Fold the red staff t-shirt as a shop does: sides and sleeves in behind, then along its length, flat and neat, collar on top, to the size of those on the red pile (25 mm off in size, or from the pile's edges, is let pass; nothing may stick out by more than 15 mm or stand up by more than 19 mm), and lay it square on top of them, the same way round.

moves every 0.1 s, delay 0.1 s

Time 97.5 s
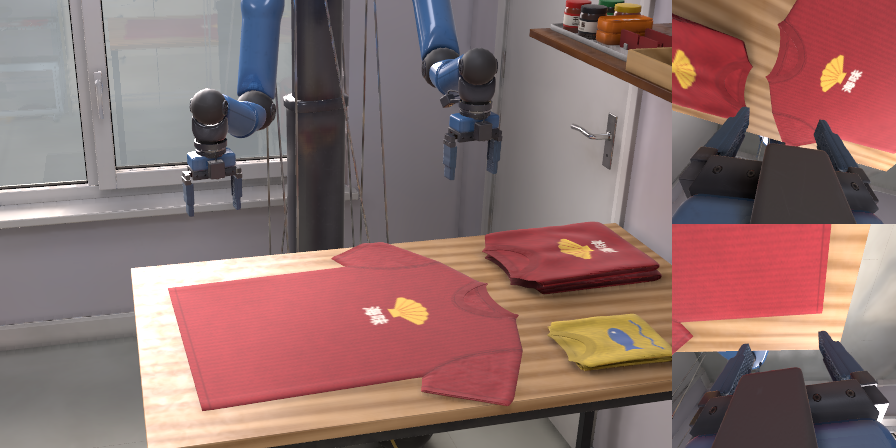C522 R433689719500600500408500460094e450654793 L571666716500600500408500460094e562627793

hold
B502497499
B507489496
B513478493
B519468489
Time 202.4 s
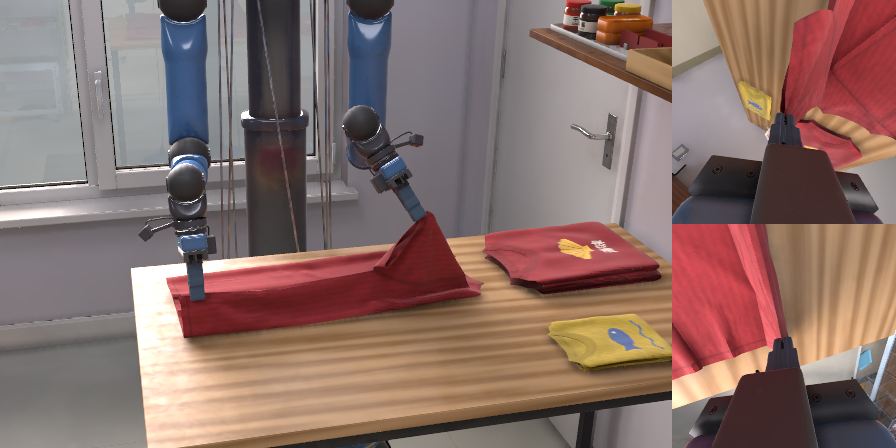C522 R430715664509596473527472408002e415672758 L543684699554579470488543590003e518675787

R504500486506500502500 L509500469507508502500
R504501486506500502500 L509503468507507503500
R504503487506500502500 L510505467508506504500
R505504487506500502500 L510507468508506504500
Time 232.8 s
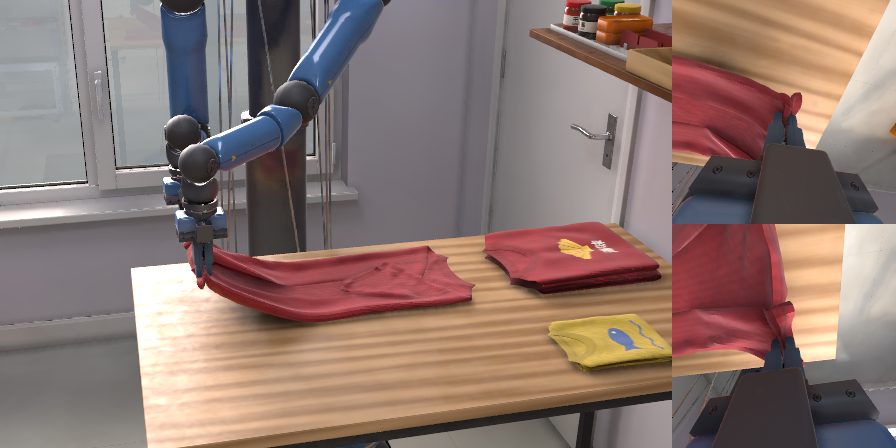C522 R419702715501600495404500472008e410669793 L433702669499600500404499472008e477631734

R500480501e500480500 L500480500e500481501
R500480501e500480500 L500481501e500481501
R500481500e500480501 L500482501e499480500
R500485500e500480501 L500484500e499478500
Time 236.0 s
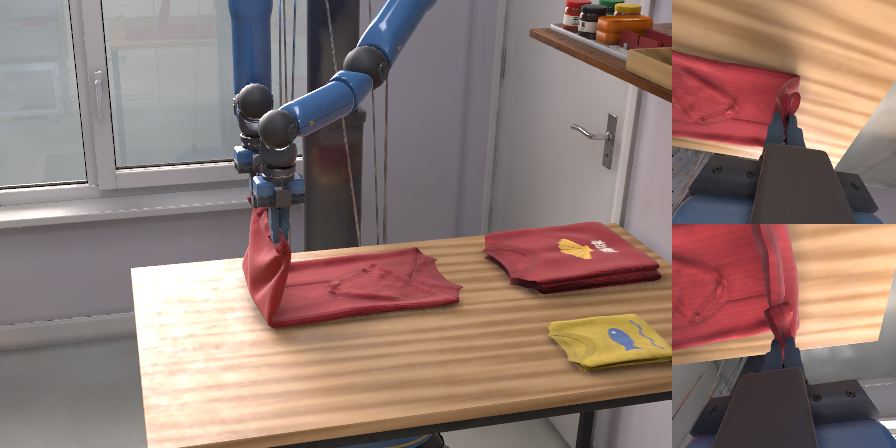C522 R460689727501600495404500472008e451654805 L474689680500600500404500472008e518616746

B491553499
B492550499
B493545500
B494538500
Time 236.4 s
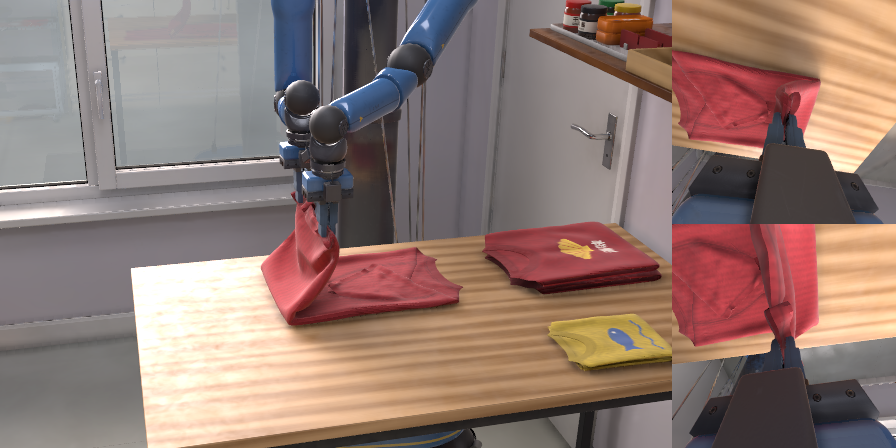C522 R481688733501600495404500472008e475654812 L495689687499600500404499472008e541616752

B495532500
B496525499
B497517500
B499508500
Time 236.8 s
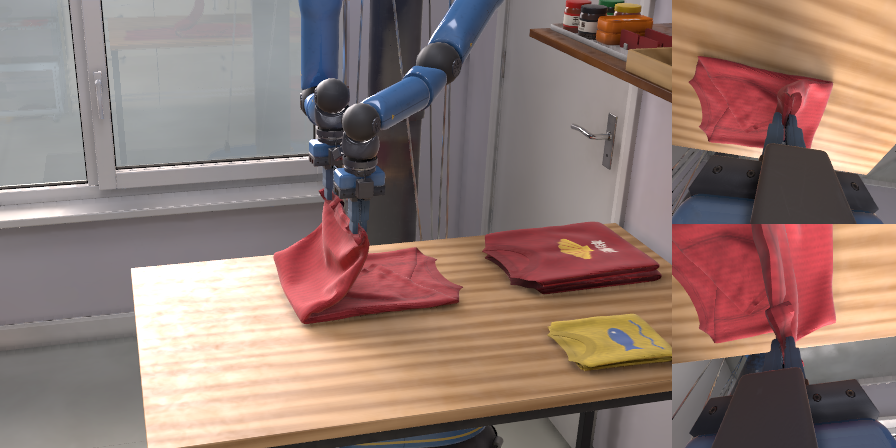C522 R498688738501600495404499472008e489654816 L512689691499600500404499472008e556616756

hold
hold
hold
hold
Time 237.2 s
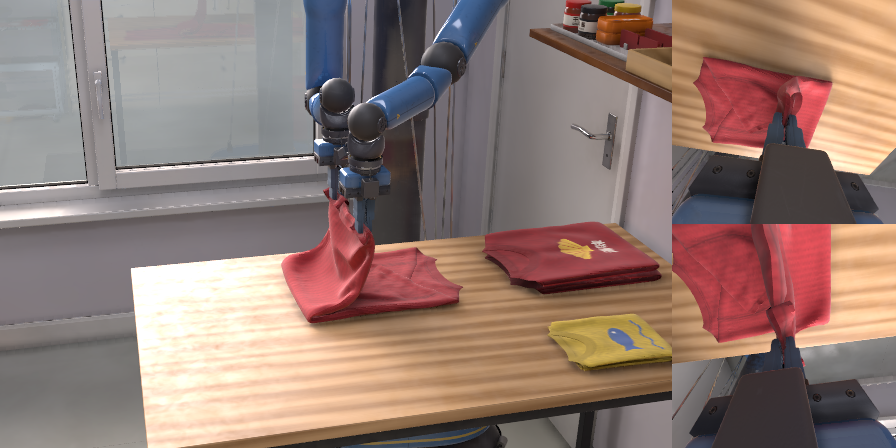C522 R500689738501600495404500472008e491654817 L513689692499600500404499472008e557616757

hold
B500500500
hold
hold
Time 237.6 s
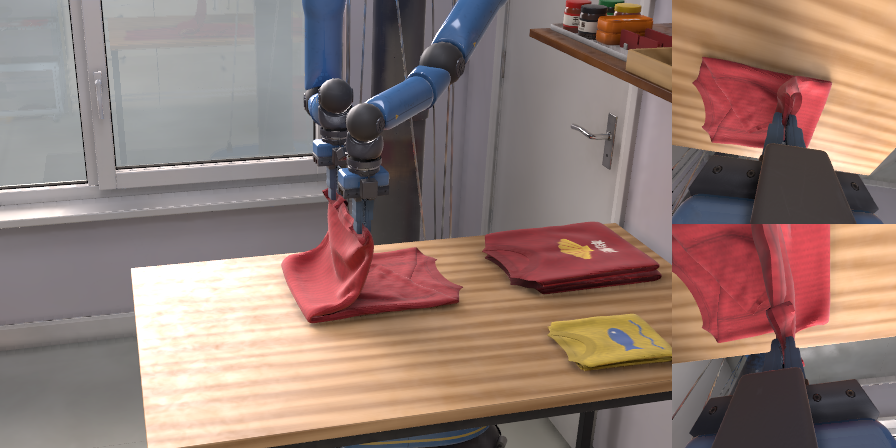C522 R499689738501600495404500472008e491654817 L513689692499600500404499472008e557616757

hold
hold
hold
hold
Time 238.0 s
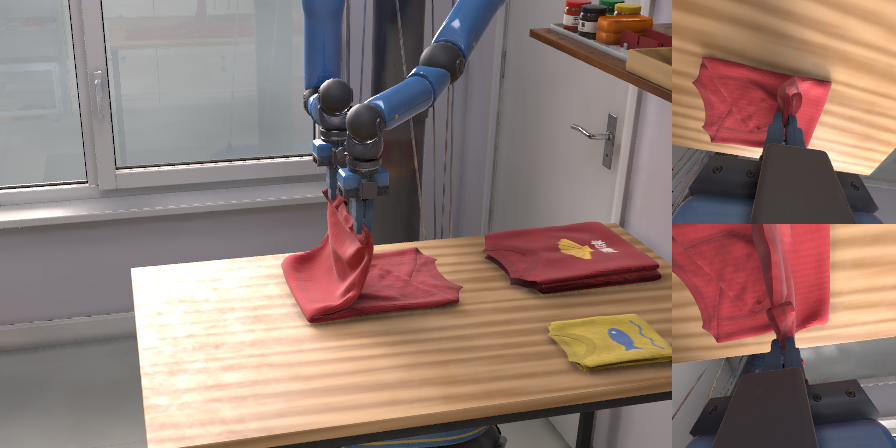C522 R499689738501600495404500472008e491654817 L513689692500600500404500472008e557616757

hold
hold
R501501501 L501501501
R502503501500500501500 L502503501500500501500
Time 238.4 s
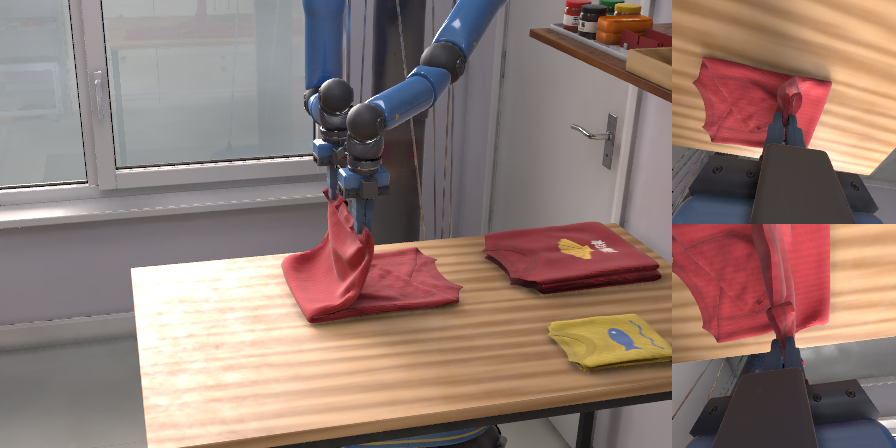C522 R499689738501600495404500472008e491654817 L513689692499600500404499472008e557616757

R505505502499500502500 L505505502499500502500
R509507503499500502500 L509506502499500502500
R512510504499500503500 L513509504499500503500
R513512505499500504500 L514512504499500504500
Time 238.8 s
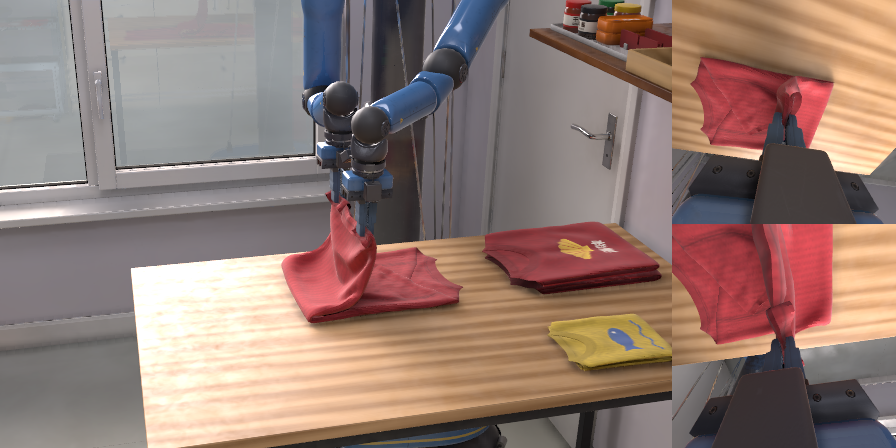C522 R502691739499600495404497472008e490654818 L515691692497600499404497472008e560620759

R515514505498500505500 L515514505499500505500
R515514505498500505500 L515514505498500505500
R515515505498500504500 L516515505498500505500
R515515505498500504500 L515515505498499505500
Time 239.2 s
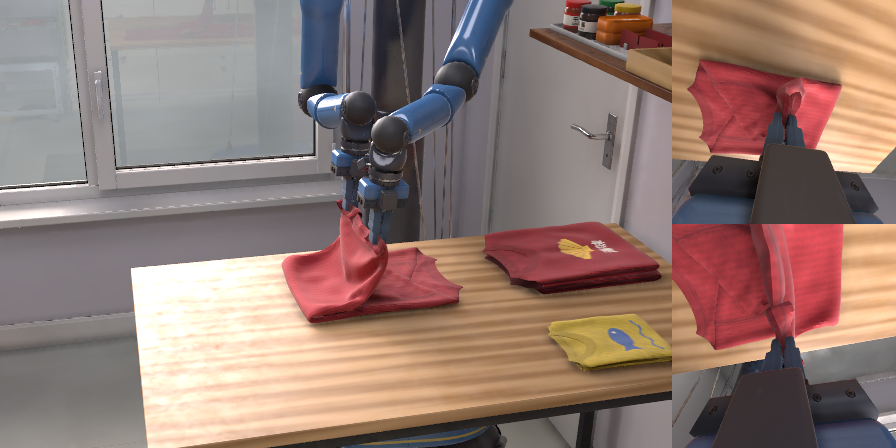C522 R508697741492599492404490472007e487653820 L522697694490600497404490473008e567630765

R515515506499500505500 L515515505498499504500
R516515505499500505500 L515515505499500504500
R515514505499500504500 L516515505499500505500
R515515505499500504500 L515515505498500505500
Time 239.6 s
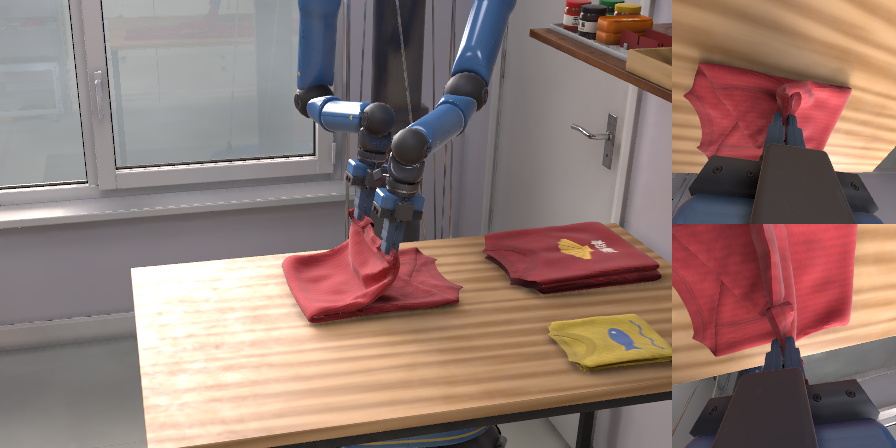C522 R515704743484598490406482472007e485654818 L528704696484599495405483472008e574636770

R515515505499500504500 L515515505498500504500
R514515505499500504500 L514515505499500504500
R514515505499500504500 L514516505499500504500
R514515505500500504500 L513516504499500504500
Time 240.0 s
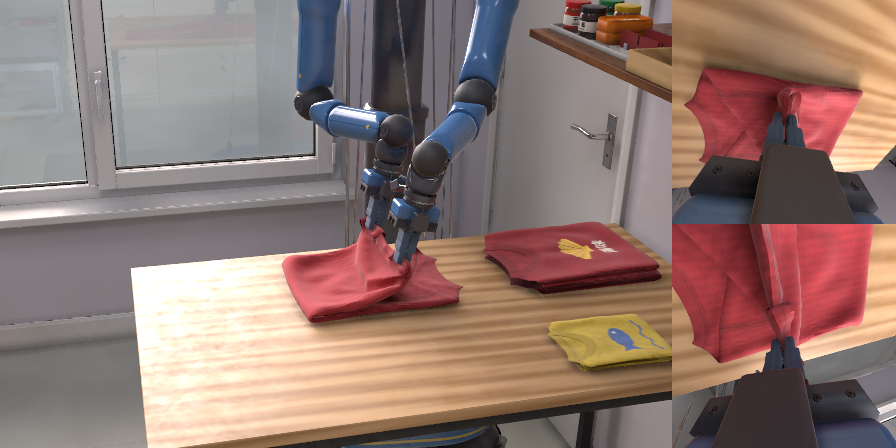C522 R521711745478597489407475473007e485654815 L535711699477597493407476473008e580641775

R514515504500500504500 L514515504499500504500
R514515504500501504500 L514515505498500504500
R514514505500501504500 L515515505498500504500
R514514505500500504500 L514514505499500504500
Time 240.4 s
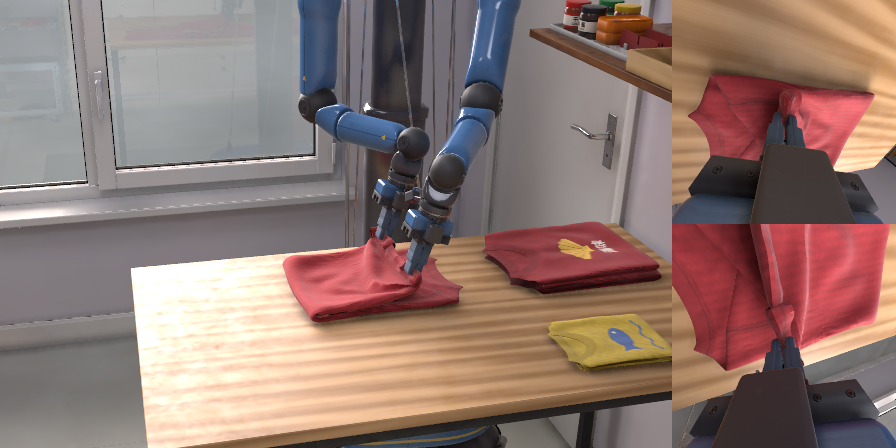C522 R527718747471595489409469473007e488654810 L541718700471595491409470473008e585644779

R514513505500500503500 L515514505499500503500
R514512505500500503500 L514513504499500503500
R512510504500501502500 L512510504
R509508503501501502500 L509507503499500502500
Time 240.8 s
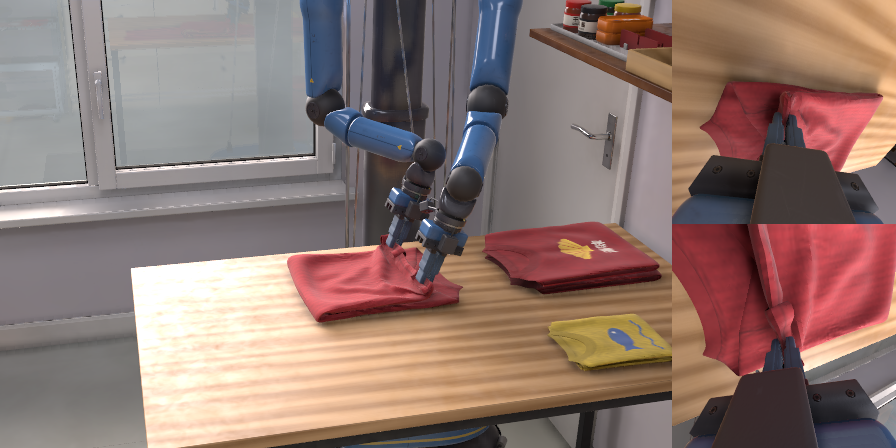C522 R533723749466593488410465474007e493655805 L547723702466594490410465474008e589646782

R507505502 L506505502
R504502501 L504503501
hold
R500500500 L500500501
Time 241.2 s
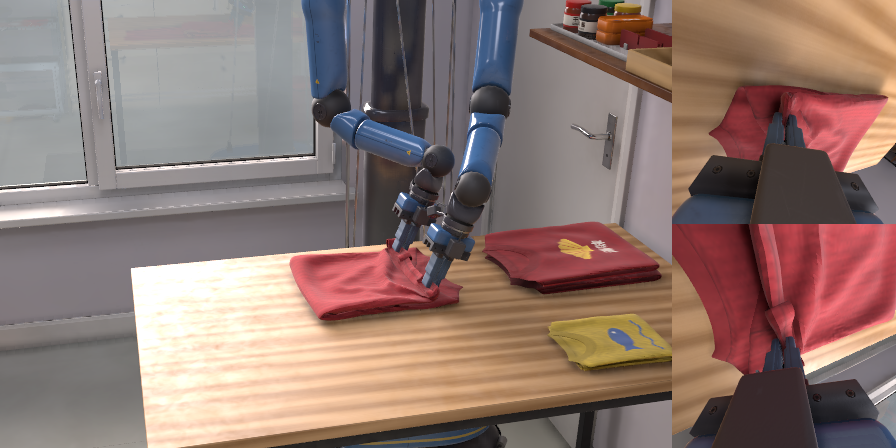C522 R537726750464593490411462474007e496654803 L551726703464593489411462474008e590647783

hold
hold
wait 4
R500500501500500500517 L500500500500500500516
R501500501
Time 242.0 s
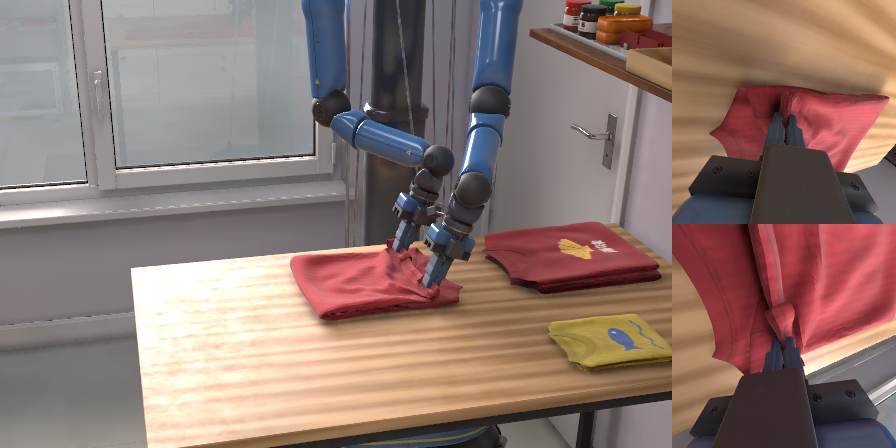C522 R537726750464593490411463474007e496654803 L551726703464593489411463474008e590647783

L501500500
hold
hold
R501499500 L501499501
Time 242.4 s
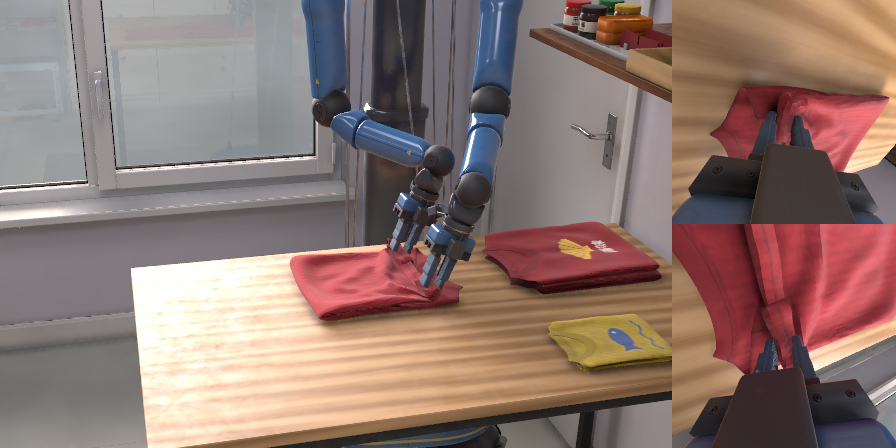C522 R537727750464593490411463474024e496654803 L551726703464593489411463474024e590647783

R502499501 L502499501
R504499501 L504499501
R505497501 L505497501
R505494502 L505494502
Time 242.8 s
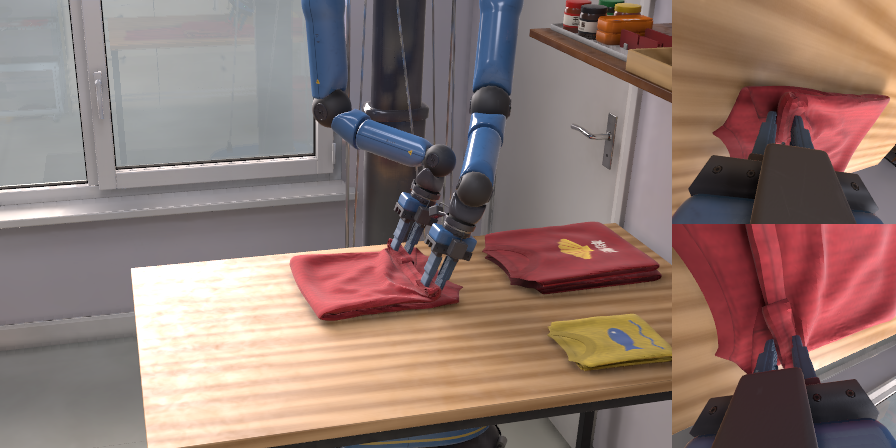C522 R538726750464593490411463474024e497654803 L552726703464593489411463474024e591647784

R506491503 L506490502
R506487503 L506487503
R506484502 L506484503
R506483502 L506483502
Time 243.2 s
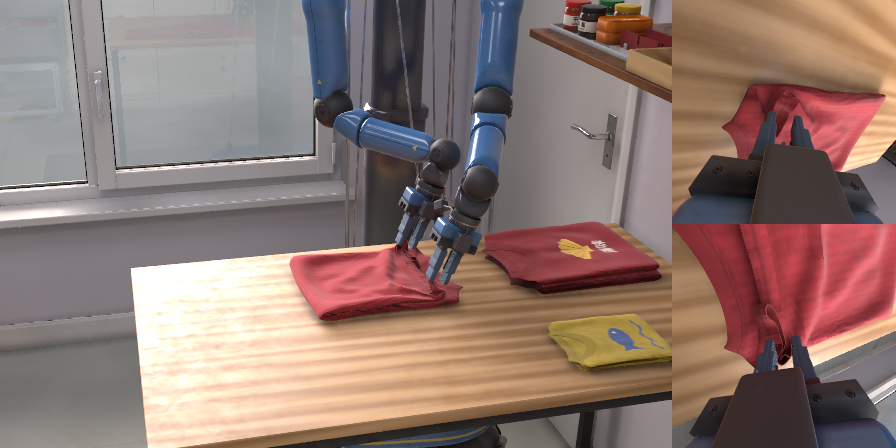C522 R541722751464593489411463474024e497654802 L554722704464593489411463474024e592648787

R506484502 L506485502
R505489501 L505490501
L502495500
hold
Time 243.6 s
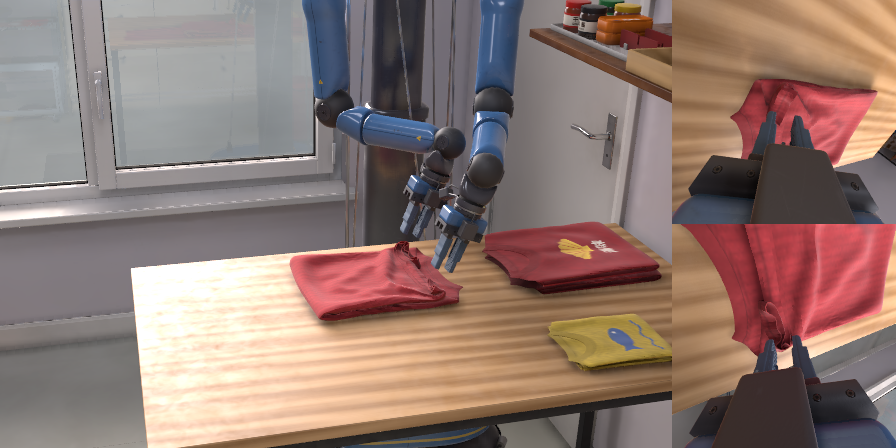C522 R543716752464593489411463474024e498654802 L557716705464593489411463474024e593649789

hold
hold
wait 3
L499500499
hold
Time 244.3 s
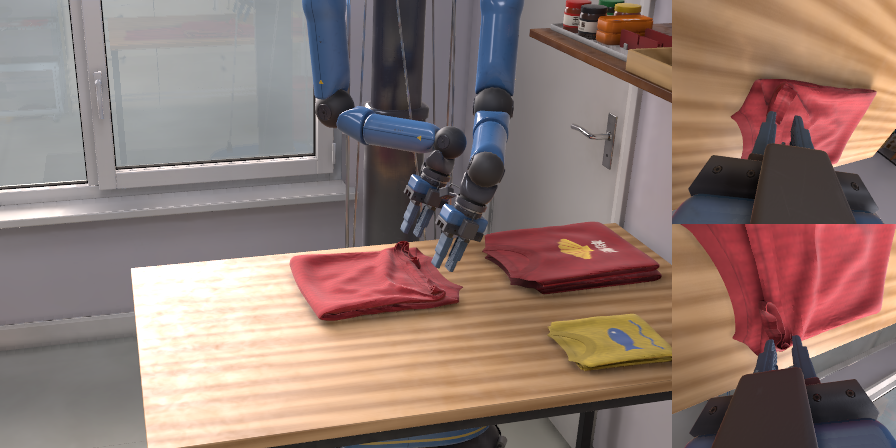C522 R543716752464593490411463474024e498654802 L557716705464593489411463474024e593649789

hold
R500500500500500500476 L500499500500500500476
R499499500
R497499500500500499500 L498500499500500499500
R495500501500500498500 L496500497500500498500
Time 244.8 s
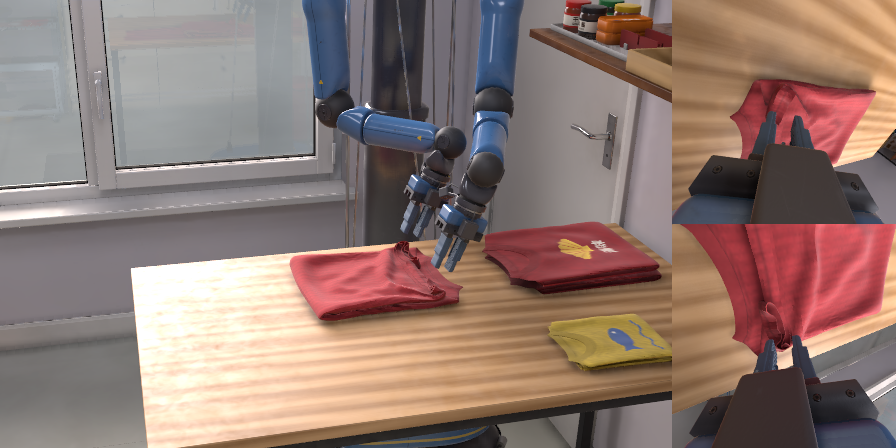C522 R543716752464593490411463474024e498654802 L557716705464593489411463474024e593649789

R493501501501500497500 L494500496500499496500
R490501501502500496500 L493501495500499495500
R488501501502500495500 L491501494500499494500
R486502501501500494500 L490501492499499493500
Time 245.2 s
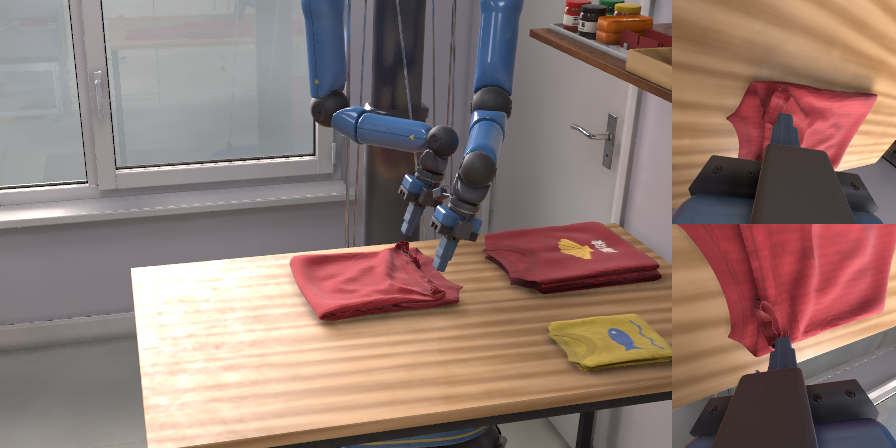C522 R540716752468594491409467473000e495654804 L554716703469594489409467473000e591648786

R487503501502499493500 L489503492499500493500
R487504501502500493500 L490504492499500493500
R488504501502500493500 L491504493499499492500
R489505501502500494500 L492505494499499493500
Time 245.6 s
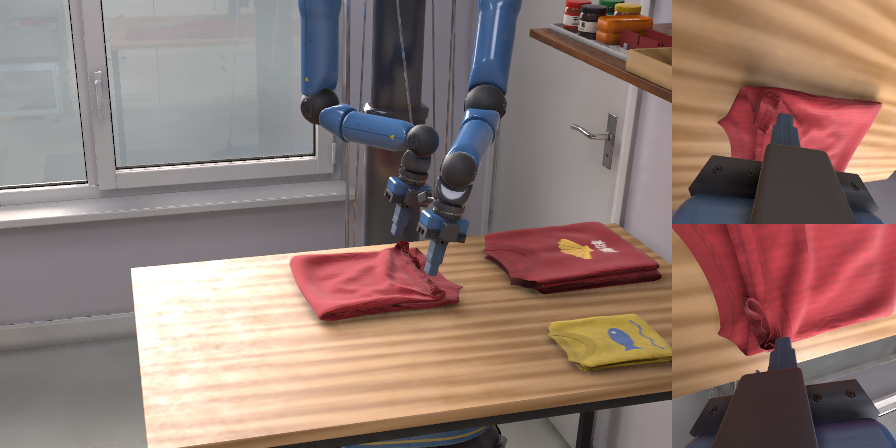C522 R534717752478597494407477473000e488654810 L550717700480597488407477473000e587646781

R489507502501500495500 L492507494499499494500
R490509502501500495500 L492508495499499494500
R492509501501500495500 L494508496499500494500
R495509501502500495500 L496509497499500494500
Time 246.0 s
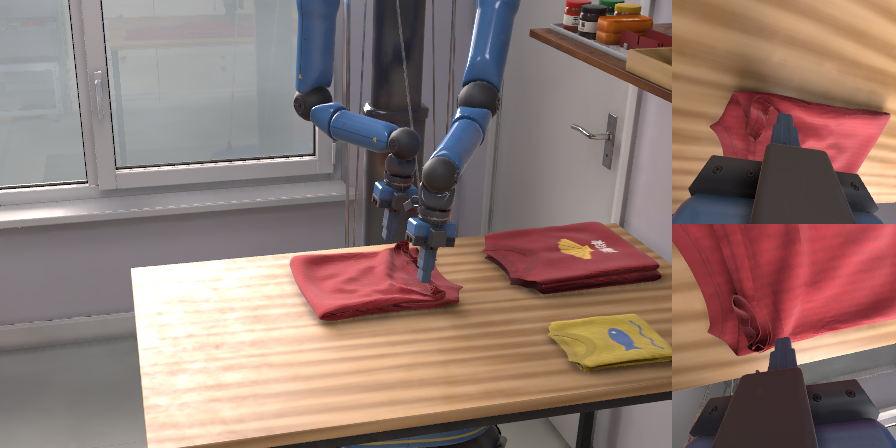C522 R529720753487599496405486472000e484654815 L546720697490598486405486472000e582642777

R498509501502500495500 L498509498499500494500
R500509501501500495500 L500509500500500495500
R502509501501500494500 L502509501500500495500
R503509501502500494500 L503509501501500495500
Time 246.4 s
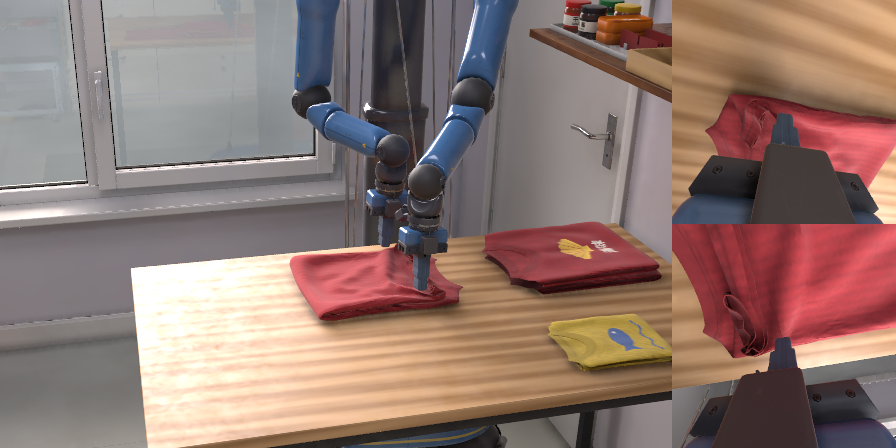C522 R528725753495600498404494472000e484653817 L545725696499599485404494472000e578639773

R503508501502500494500 L503507501501500495500
R504505501502500494500 L504505501501500495500
R504503502502500495500 L505503502501500495500
R507502503501500496500 L507501502501500496500
